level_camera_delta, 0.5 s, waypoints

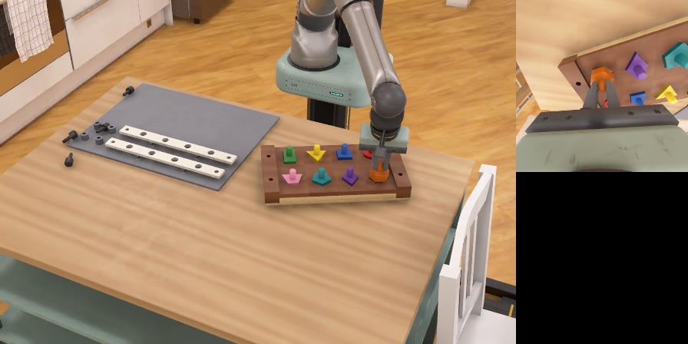R 287 1018 1376, 4 97 24, -99 0 17, 14. Camera 1098, -1 60 80, 100 1 0

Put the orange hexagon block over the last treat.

R500512501500500500486
